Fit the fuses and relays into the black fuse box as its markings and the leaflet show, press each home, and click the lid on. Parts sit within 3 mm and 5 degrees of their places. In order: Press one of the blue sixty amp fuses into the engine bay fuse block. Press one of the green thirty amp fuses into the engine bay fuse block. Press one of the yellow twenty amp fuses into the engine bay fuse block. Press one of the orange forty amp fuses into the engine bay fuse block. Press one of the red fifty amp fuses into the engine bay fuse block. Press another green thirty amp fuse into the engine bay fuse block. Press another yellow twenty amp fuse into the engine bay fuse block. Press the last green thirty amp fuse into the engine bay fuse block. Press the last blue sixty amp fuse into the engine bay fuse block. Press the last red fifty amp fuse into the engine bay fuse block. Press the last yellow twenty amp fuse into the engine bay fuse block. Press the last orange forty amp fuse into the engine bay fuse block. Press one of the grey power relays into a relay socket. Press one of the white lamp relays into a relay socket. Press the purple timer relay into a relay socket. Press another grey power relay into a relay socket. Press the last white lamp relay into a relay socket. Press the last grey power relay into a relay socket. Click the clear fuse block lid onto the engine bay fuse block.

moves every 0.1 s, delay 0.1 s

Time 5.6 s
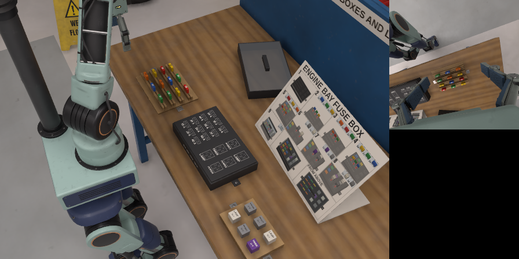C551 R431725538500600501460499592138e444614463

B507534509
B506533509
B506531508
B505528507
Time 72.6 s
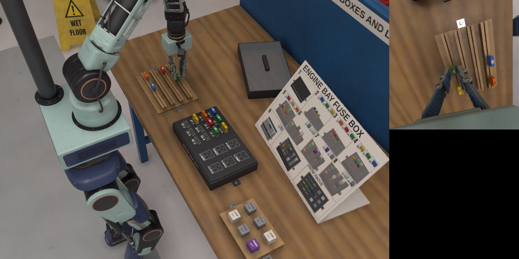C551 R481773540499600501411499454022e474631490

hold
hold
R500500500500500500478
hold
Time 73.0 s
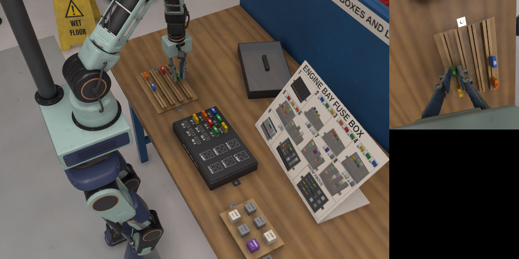C551 R481775540499600501411500454022e475632491

hold
hold
hold
hold
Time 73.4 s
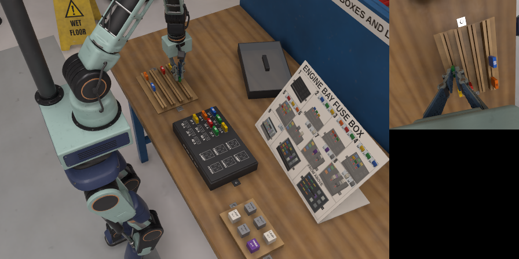C551 R481775540499600501411500454008e475632491

R500499500
R500493500
R500486499
R501477496
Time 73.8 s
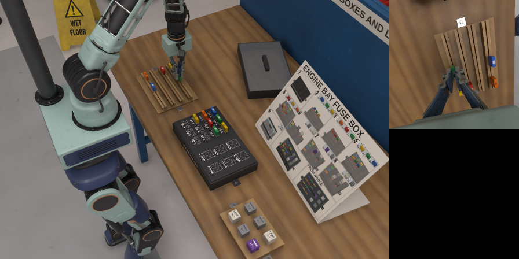C551 R481771540499600501411500454008e473630489

R503470490
R507467477500500500500
R510470464
R514478455
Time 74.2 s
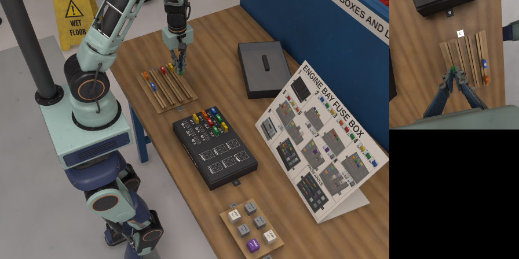C551 R484758531500600501411501454008e467620476

R516487450
R517494448
R516497447
R516499448
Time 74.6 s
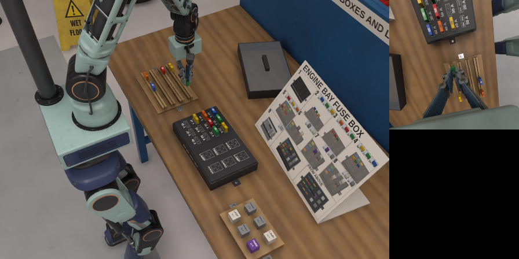C551 R492754505500600502411500454008e462615461

R516501448e494496474
R516503449
R516504451
R515507455
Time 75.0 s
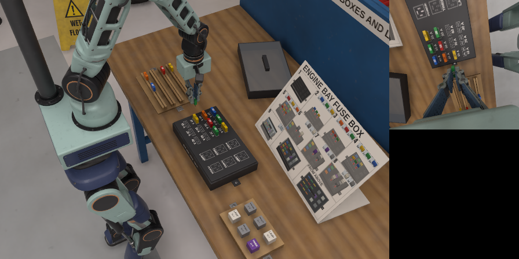C551 R499755483500600501411501454008e460614450

R512509463
R508513473
R505515484499500499500
R503514492
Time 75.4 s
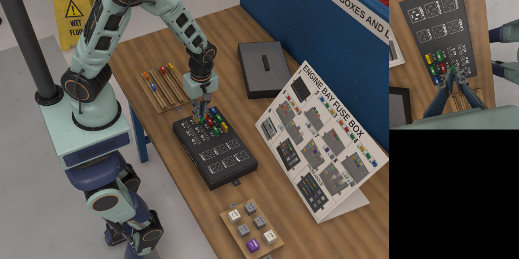C551 R502761473500600501411500454008e464616445

R501510498
R500505500
hold
hold
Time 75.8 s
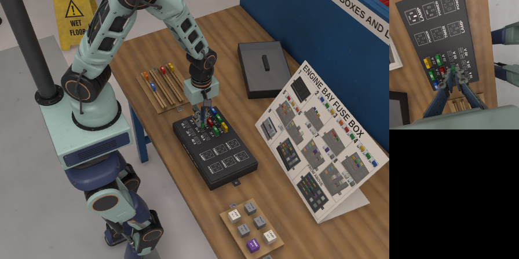C551 R502763473500600501411501454008e467617446

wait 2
R500502501
R500504501
R500506500
R500506500
R500507500
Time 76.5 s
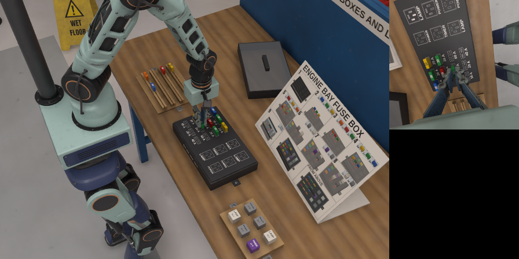C551 R502766473500600501411501454008e469619447

R500508500
R500510500
R501510500
R501511500
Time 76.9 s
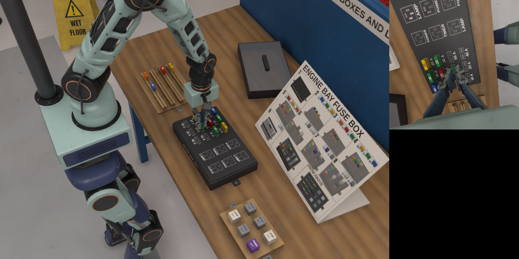C551 R502768473501600501411501454008e471620447

R501508500
R500506500
R500503500
R500501500
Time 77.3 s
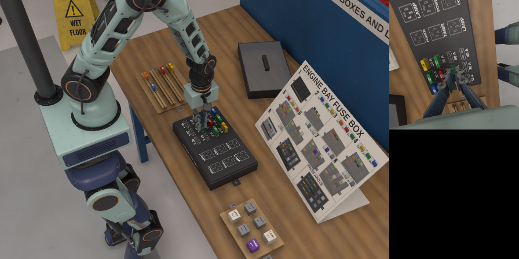C551 R502768473501600501411501454008e471620447

R500499500
hold
R500498500
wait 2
R500500500
hold
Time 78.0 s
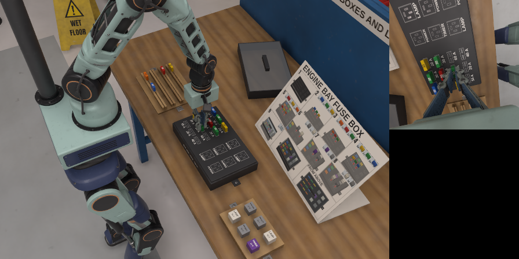C551 R502768473500600501411501454008e471620447

hold
hold
R500500500500500500514
hold
hold
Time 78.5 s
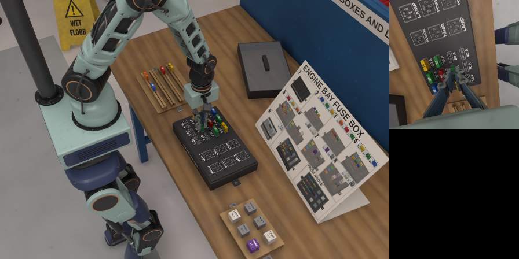C551 R502768473500600501411501454015e471620447

hold
R500498500
R500491500
R498486503
